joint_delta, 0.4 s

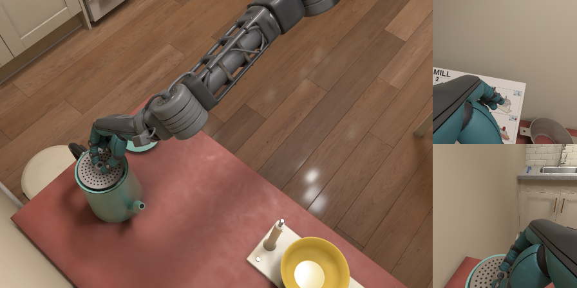R joints 11 53 -15 81 7 -59 120, 581 -625 183, 58 -1 -81, 0 -100 2, 4, tips 17 33 125, 16 61 126, 6 44 67, -10 42 60. L joints 13 14 -34 129 2 -82 78, 486 14 338, 23 -61 -76, -93 -38 2, 96, tips 15 12 123, 21 -106 124, 4 -106 125, -13 -107 122. Torso joints 609. Camera 705 -238 915, -37 -29 -88, -65 76 2

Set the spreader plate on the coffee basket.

R501495498493495505502496t501505499i501494499m500500500r500500500
